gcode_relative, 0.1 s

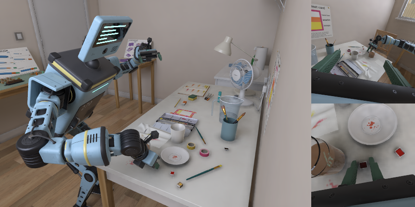R 599 -306 16, 20 54 -82, 94 -35 0, 30. L 418 236 342, 48 -86 -19, -88 -48 -6, 110. Base. Camera 809 -936 573, -27 88 -39, 96 29 -1

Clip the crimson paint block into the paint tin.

T1 G91 G1 X0.3 Y0.1 Z1.7 A0.0 B0.0 C0.0 S27.2
